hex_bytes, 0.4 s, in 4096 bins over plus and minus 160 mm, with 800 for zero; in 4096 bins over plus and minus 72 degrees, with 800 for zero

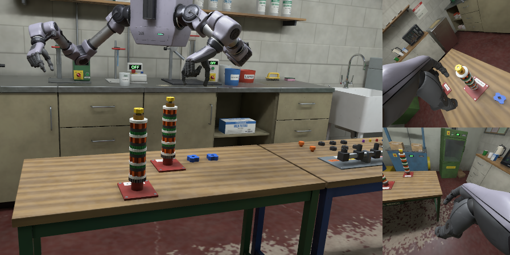R -678 170 1697, 45 89 -4, -18 5 -98, 40, tips 15 9 124, 24 84 126, 5 43 74, -11 40 66, -27 38 59. L 23 149 1303, -1 100 0, 100 1 9, 39, tips 15 -9 124, 24 -83 126, 5 -44 74, -11 -40 66, -27 -38 59. Base. Camera 493, 1 24 97, 100 -6 0

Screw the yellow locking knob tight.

done
